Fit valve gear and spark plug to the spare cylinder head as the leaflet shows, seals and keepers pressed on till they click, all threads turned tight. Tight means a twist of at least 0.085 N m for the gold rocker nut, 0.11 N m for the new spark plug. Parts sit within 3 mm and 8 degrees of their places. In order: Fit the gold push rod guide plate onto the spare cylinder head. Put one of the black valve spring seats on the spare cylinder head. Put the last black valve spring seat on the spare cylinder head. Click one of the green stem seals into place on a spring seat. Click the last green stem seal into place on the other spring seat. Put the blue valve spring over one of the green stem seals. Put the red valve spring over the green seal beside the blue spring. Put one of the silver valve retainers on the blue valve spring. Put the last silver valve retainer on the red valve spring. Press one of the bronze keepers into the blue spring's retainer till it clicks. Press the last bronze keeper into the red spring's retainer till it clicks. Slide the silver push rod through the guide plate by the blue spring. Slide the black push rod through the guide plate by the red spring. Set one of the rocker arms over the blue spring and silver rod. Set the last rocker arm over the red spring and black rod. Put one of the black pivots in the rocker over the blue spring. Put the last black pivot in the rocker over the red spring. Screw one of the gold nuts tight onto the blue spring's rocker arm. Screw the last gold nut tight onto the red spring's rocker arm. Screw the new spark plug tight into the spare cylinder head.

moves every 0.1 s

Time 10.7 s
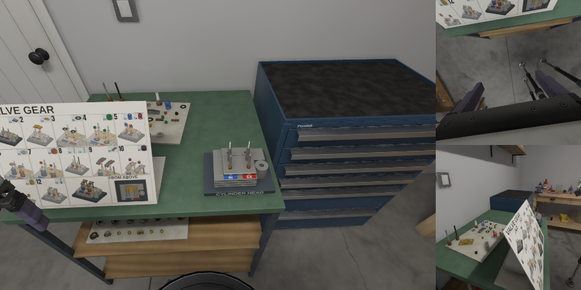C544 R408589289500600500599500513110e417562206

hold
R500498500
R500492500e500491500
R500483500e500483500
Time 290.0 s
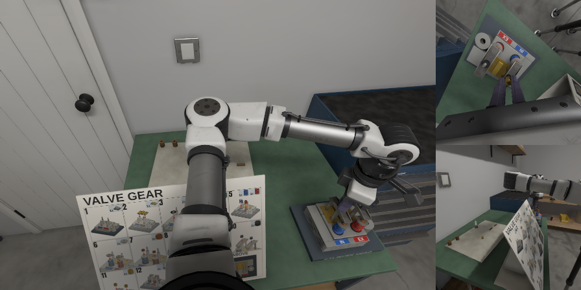C544 R582629322500600500437500422013e493569338

R500501499500552500500e501503500
R500501499500552500500
R500501499500553500500
R500501499500553500500e501503500
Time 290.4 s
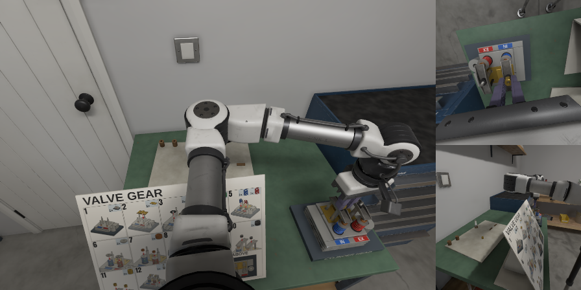C544 R582628322500600500401500489013e493571338

R500501499500553500500
R500501499500552500500
R500501499500552500500e501503500
R500501499500551500500
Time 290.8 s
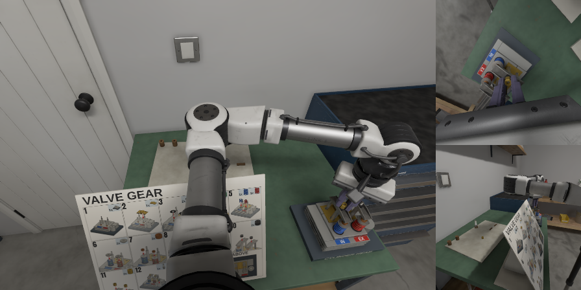C544 R582628322500600500422500563013e493572338

R499501499500544500500
R499501499500534501510
R499501499500519501509e502499500
R499501499500507500500
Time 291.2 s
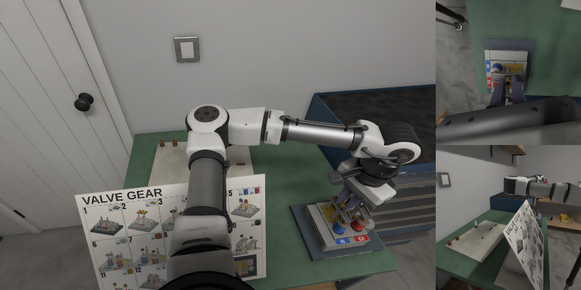C544 R582628322500600500462500592013e493574338

hold
hold
hold
R501499501500497500500
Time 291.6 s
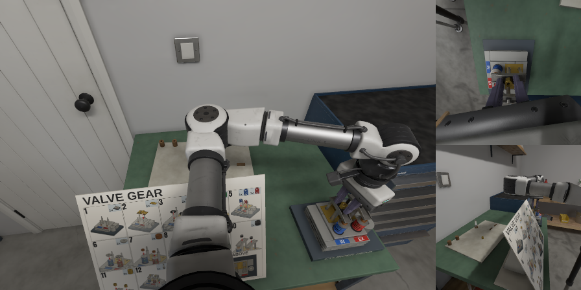C544 R581629322500600500463500593022e493574338

R501499500500484500500
R500500500500468500500
R500500500500456500500e499496500
R500500500500449500500
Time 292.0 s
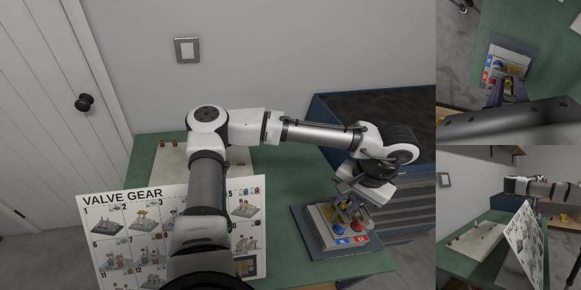C544 R582629322500600500428500570022e493573338

R500500500500446500500e499494500
R500501500500445500500
R500500500500445500500e501492499
R500500500500445500500
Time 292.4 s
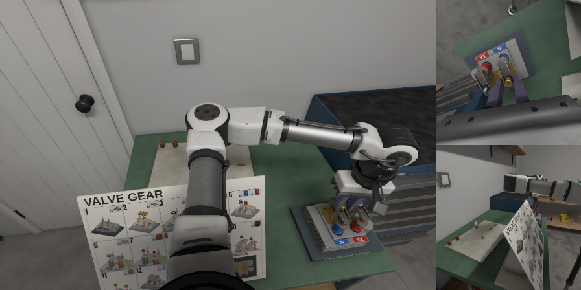C544 R582629322500600500400500496022e493571338

R500499500500444500500
R500500500500445499500e500493499
R500501500500445499500
R499500500500445500500
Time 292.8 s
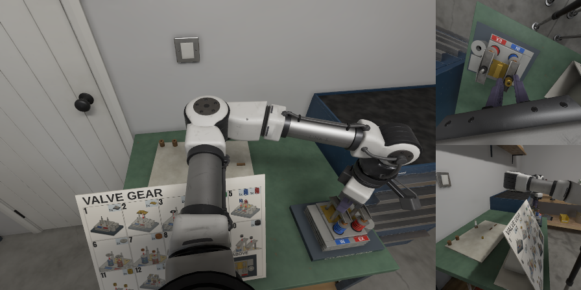C544 R582628322500600500436500423022e493568338

R500500500500445500500e502492499
R500500500500445500500
R500500500500445500500e501492499
R500500500500445500500
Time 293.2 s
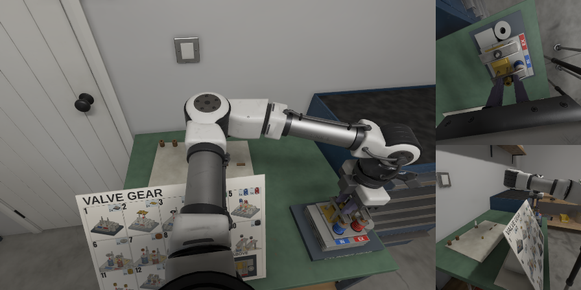C544 R582629322500600500513500401022e493566338

R500499500500445499500e499493499
R500500500500445499500
R500500500499445500500e500492499
R500500500499445500500
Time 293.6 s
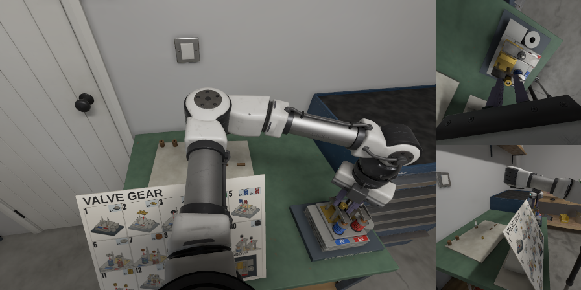C544 R582629322500600500581500442022e493563337

R500500500500445499500e499490498
R500500500500445499500
R500500500500445500500e501490498
R500500500500445500500e502488497
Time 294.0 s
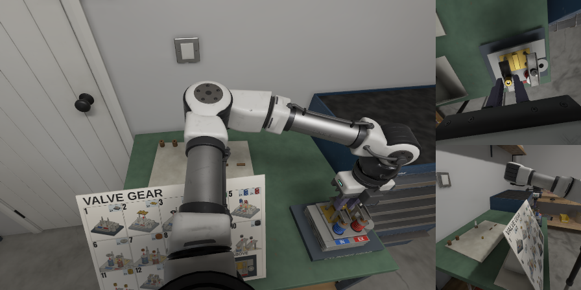C544 R582629322500600500598500520022e494559336

R500500500500445500500
R500499500500449499500e500489497
R500500500500468499500
R500500500
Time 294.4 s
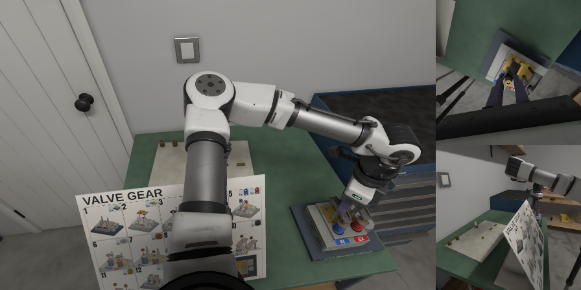C544 R582628322500600500563500578022e494554335

R500500500500498500500
hold
hold
R500500500500501500495
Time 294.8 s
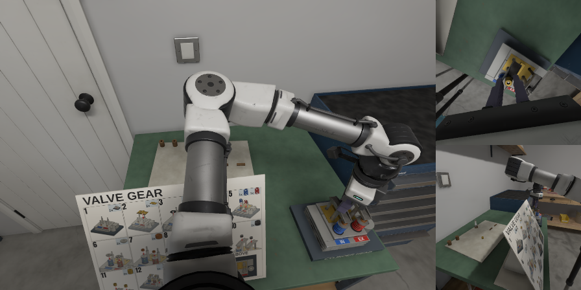C544 R582628322500600500561500579022e494554335

hold
hold
R500500500500500500495
hold
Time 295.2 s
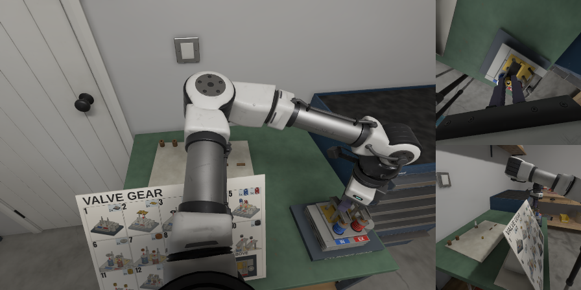C544 R582628322500600500562500578014e494554335

R500500500500500500496
hold
R500500500500500500496
R500500500500502500500
R500500500500515500500
R500500500500530500500
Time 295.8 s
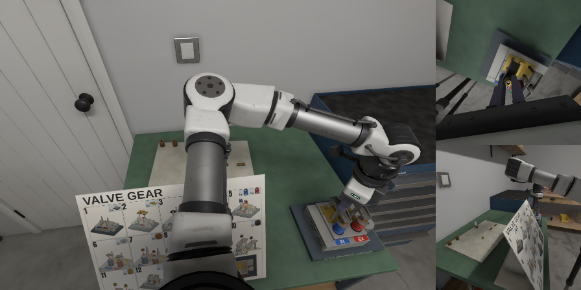C544 R582628322500600500573500568013e494555336

R500500500500541500500e499507502
R500500500500548500500
R500500500500551501500e500509502
R500500500500552501500
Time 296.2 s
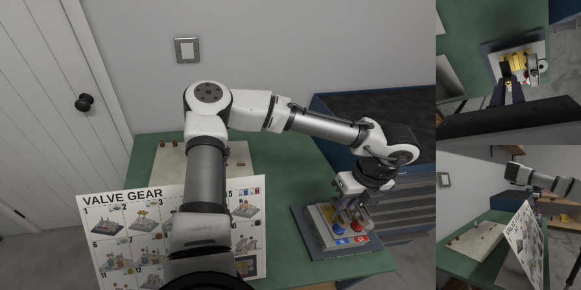C544 R582628322500600500600500503013e493559336

R500500500500552501500e500509502
R500500500500552501500
R500500500500552501500e501505501
R500500500500552500500
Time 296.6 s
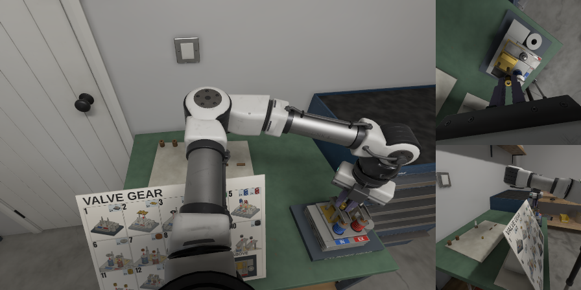C544 R582629322500600500573500432013e493563337

R500500500500552500500e500506501
R500500500500552500500
R500500500500552500500e500507501
R500500500501552500500
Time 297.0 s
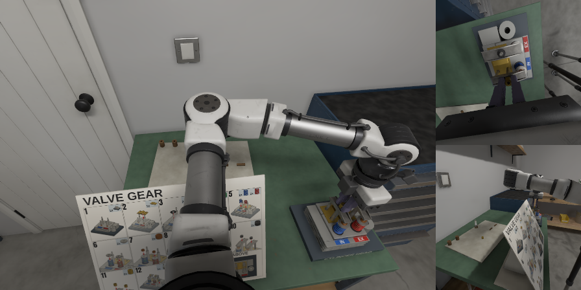C544 R582629322500600500504500400013e493566338

R500500500501552500500e501504500
R500500500500552501500
R500500500500552501500
R500500500500551500500e499506501
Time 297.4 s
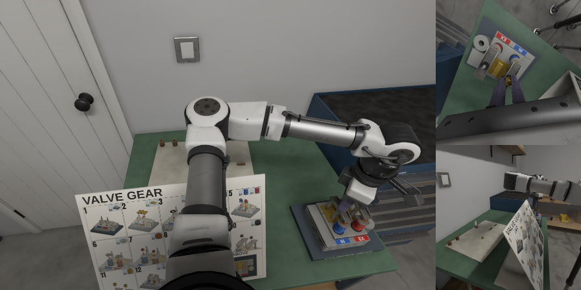C544 R582628322500600500433500426013e493569338

R500500500500551500500
R500500500500552500500e501502500
R500500500500552500500
R500500500500552500500e501503500
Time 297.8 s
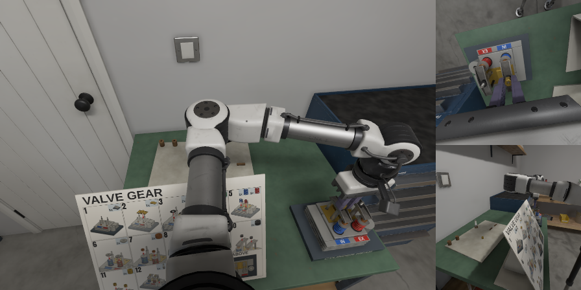C544 R582628322500600500400500494013e493571338

R500500500500552500500
R500501500500551500500e501503500
R500501500500544500500
R500500500500534500500
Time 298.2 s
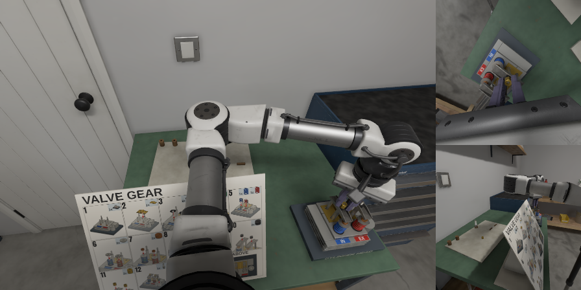C544 R582628322500600500419500558015e493572338

R500500500500519500500
R500500500500507500500
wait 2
R500500499500501500510
R500500499500501500507
